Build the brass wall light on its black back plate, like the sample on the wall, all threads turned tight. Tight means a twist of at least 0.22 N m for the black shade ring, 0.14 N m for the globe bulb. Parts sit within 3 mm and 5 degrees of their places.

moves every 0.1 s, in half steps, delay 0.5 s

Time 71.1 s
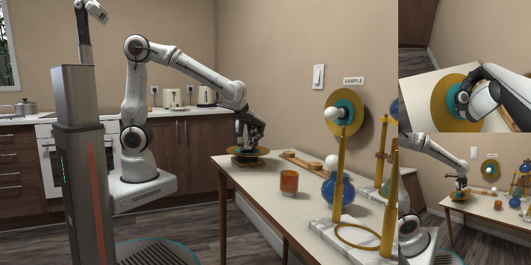C511 R556578523499600501577500564047t522533676i533600677m509602677r486561580l469559573e439469501

R497506497498532501500
R498506494500532500500
R496506495500532500500
R496506495498532501500
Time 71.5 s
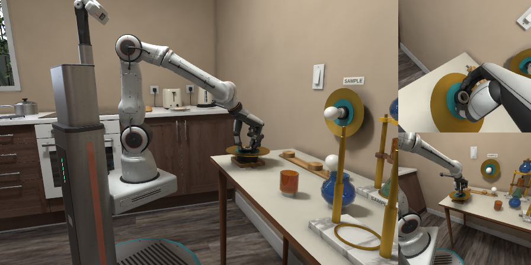C511 R556578523500600500592500539047t523533676i534601677m509602677r485561580l469559573e434469501

R496506495498532501500t498521495i498488498m500486496r500500499
R496506495498532501500
R497506492498532501500
R497506492498532501500
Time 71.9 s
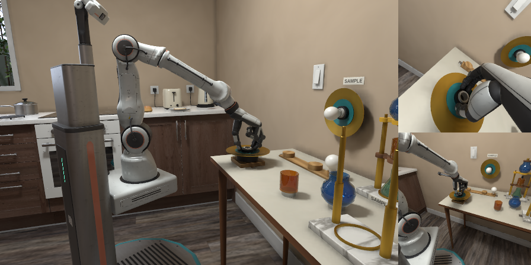C511 R556578523501600500599499517047t524534676i534601677m509602677r485561580l469559573e431469500

R496506493498538501500
R496506493498550501500
R496506493498558501500
R495506491498564501500
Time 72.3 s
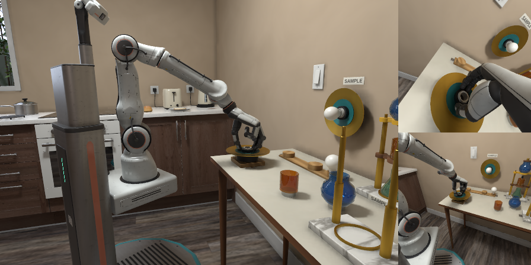C511 R556578523501600500600499494047t524534676i534601678m509603677r486561579l469559572e431469500

R495506491498578501500
R495506491499590503500
R495506491499600503500t495521495m499487496
R493506492499604503500
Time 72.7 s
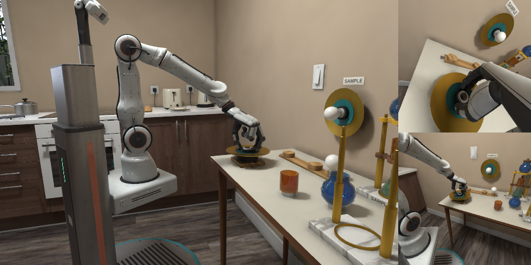C511 R556578523501600500593499464047t524534676i534601678m509603678r486561579l469559572e435469501

R492506494497606503500
R490506495497608503500t494523494i498490497m500490497
R490506495499608503500
R489506497499606503500
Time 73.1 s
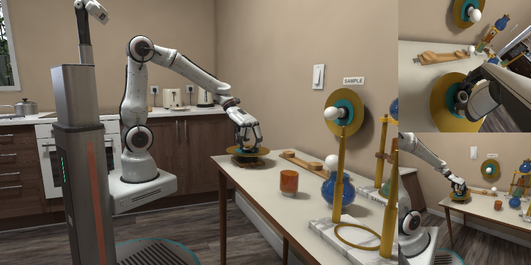C511 R557578523501600500557499418047t526533676i534601678m509601677r486561579l469559572e450471508

R489506499499602504500
R489506499501598504500
R489506499501588502500i499493499m499492498
R490506501501572502500
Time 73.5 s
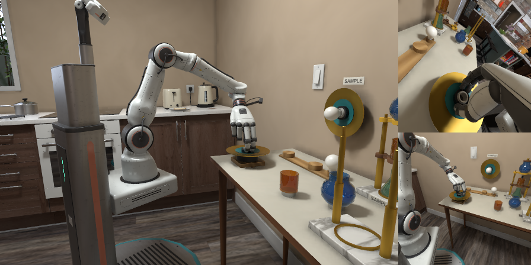C511 R557579522501600499481499402047t525531676i534599677m509600677r486561579l469559572e471479517

R491506503501558504500
R491506503501546504500t501526495
R491506503501536502500
R491506503501530502500t505525495
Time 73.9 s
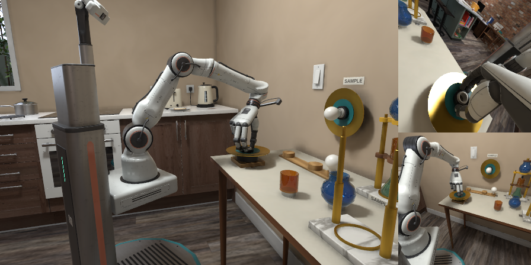C511 R557579522501600499420500440047t521530676i533598677m510599677r486561579l469559572e485487517

R492506503499520503500
Rt508526495
hold
Rt510526495
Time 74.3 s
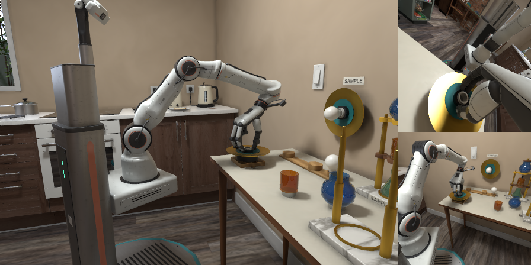C511 R556579522500600499403500476047t517530676i534597677m509599677r486561579l469559572e489489513

hold
R492506501499512503500
R492506501499524503500t510526494i498493498
R494506500499532503500
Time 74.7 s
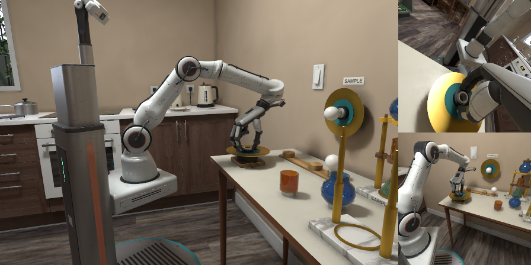C511 R556579522500600499401500486046t516530676i534597677m509599677r486561579l469559572e490489513

R493506498501534502500t511526494
R493506498501524502500
R494506500499512503500t514526495
R493504498
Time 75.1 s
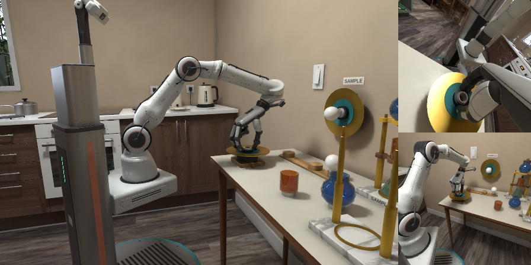C511 R556579522500600499400500490046t517530676i534598677m509598677r486561579l469559572e490489512

Rt515526495i498491498
hold
R494506494499510503500
R494506494499520503500
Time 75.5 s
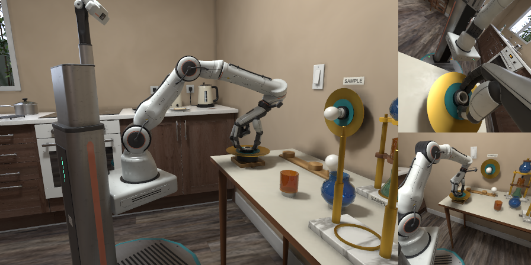C511 R556579523500600500400500507046t516531676i534599677m509597677r486561579l469559572e490489510

R494506494499524503500t516526494i498490498
R493504492499524503500
R493504492499520503500
Rt518526494
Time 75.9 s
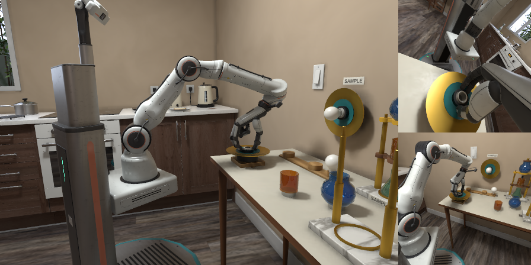C511 R556579523500600500400500509045t517531676i534599677m509597677r486561579l469559572e490489510

hold
hold
R493504492497504503500t512517497i498494499m499497499
R493502492497502503500t503504500i500499500m500499500
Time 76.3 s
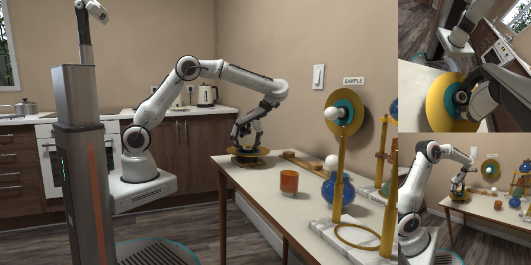C511 R556579523500600501402500522045t516531676i533598677m509597677r486561579l469559572e490489508

R494500494499498503500t500499500i500501500m500501500
R494498494499490503500t501499500i501502500m501502500
R496498495498468501500t502499500i500503500m500503500
R497498497498448501500t502499500i500503500m500503500
R497498499498428501500t503496500i500508500m500509500r500499502l500499502
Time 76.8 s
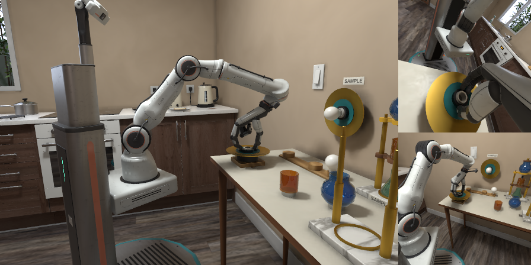C511 R556579523500600500402500521046t515530676i533598677m508597677r486561579l469559572e490489508

R498498501498416501500t504491500i500515501m500513501r501495505l500500505
R498498501496412501500t505491500i500517501r500497508l500498506
R497500499496410499500t504495501i501515501m500506501r500499505l502496506
R499502496497408499500i502512501m500504501r500500503l502497505
